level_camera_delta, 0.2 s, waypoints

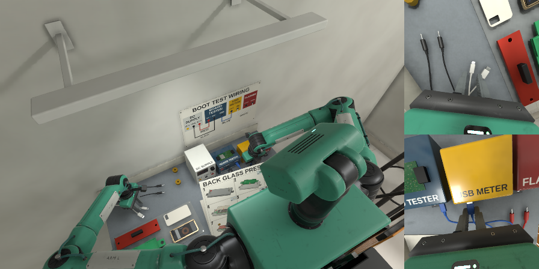R 201 1065 677, -5 99 10, 90 0 45, 15. L -359 1070 461, 20 98 -3, -17 0 -99, 23. Base. Camera 1108, -4 77 64, 100 5 0

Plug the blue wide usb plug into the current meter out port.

R501500501500500500485 L501500500 B500500500
